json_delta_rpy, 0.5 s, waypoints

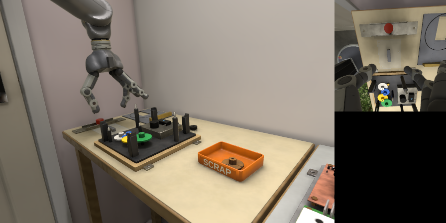R 560 156 899, 0 -1 -100, 95 -32 0, 74, tips 0 -50 176, 30 125 157, 0 48 178, -30 123 159. Camera 138 -383 1028, 79 56 -25, 57 -82 -7

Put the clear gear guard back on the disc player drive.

{"arm": {"position": {"x": 4.2, "y": 12.0, "z": -53.6}, "rotation": {"roll": 0.2, "pitch": 0.0, "yaw": 6.3}, "thumb": {"thumb_x": 0.0, "thumb_y": -0.5, "thumb_z": 0.0}, "index": {"index_x": 0.0, "index_y": 0.4, "index_z": -0.3}, "middle": {"middle_x": 0.0, "middle_y": 0.4, "middle_z": 0.0}, "ring": {"ring_x": 0.0, "ring_y": 2.0, "ring_z": -1.9}}}
